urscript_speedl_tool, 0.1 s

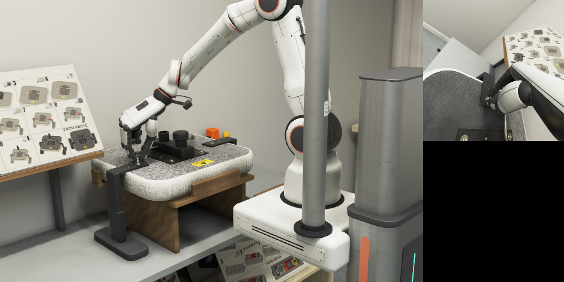R -249 464 1499, -12 98 17, -91 -4 -41, 0, tips 22 53 177, 23 81 179, 9 63 94, -14 59 84, -31 58 76. Base. Camera 748, -1 27 96, 100 3 0

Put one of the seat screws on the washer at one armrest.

speedl(in_tool([0.004, -0.001, 0.002, 0.00, 0.00, 0.00]), a=5)
rq_move(255)
set_thumb([0.000, 0.000, 0.000])
set_index([0.000, 0.000, 0.000])
set_middle([0.000, 0.000, 0.000])
set_ring([0.000, 0.000, 0.000])
set_little([0.000, 0.000, 0.000])
set_base([0.000, 0.000, 0.00])
